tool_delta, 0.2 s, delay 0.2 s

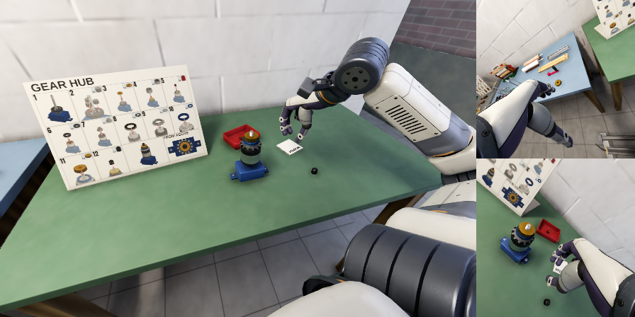R 150 294 443, -1 100 0, -48 0 88, 28, tips 15 25 124, 24 68 126, 6 68 125, -10 40 66, -21 39 59. L -596 202 -110, 0 100 0, 58 0 -81, 96, tips 15 12 123, 21 -106 124, 4 -106 125, -13 -107 122, -28 -104 102. Base. Head -36 41. Camera 1292, 0 65 76, 100 0 0

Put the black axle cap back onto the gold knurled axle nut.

R453478523500499411500t500500500i500500500m501501500r500500500l500500500 L500500500500500500500
